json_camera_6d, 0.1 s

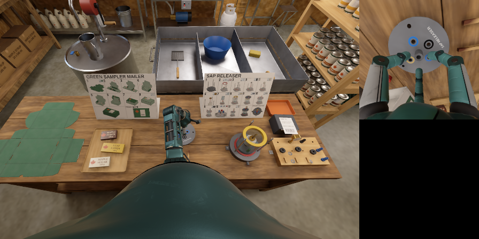R 14 55 910, 0 54 84, -73 57 -37, 44, tips 0 -30 152, 26 15 152, -26 15 152. Base. Head 1 57. Camera 860, 0 -54 -84
{"arm": {"position": [0.014, 0.055, 0.910], "rotation": [0.681, 0.614, -0.398, -0.732, 0.574, -0.367], "gripper": 0.044, "thumb": [0.000, -0.030, 0.152], "index": [0.026, 0.015, 0.152], "middle": [-0.026, 0.015, 0.152]}, "base": [0.000, 0.000, 0.000], "head": [0.026, 1.001]}

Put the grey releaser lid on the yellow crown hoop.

{"arm": {"position": [0.015, 0.062, 0.924], "rotation": [0.681, 0.615, -0.398, -0.732, 0.574, -0.366], "gripper": 0.044, "thumb": [0.000, -0.030, 0.152], "index": [0.026, 0.016, 0.152], "middle": [-0.026, 0.016, 0.152]}, "base": [0.000, 0.000, 0.000], "head": [0.026, 1.001]}
